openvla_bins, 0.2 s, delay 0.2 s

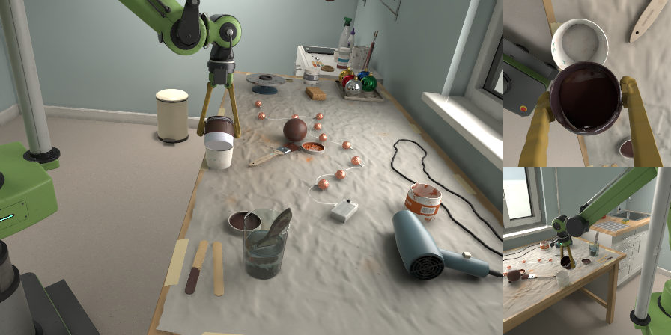R -87 -94 1024, -7 93 37, 100 5 5, 82. Camera 530, 7 -88 -48

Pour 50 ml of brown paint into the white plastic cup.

127 129 128 120 127 128 201
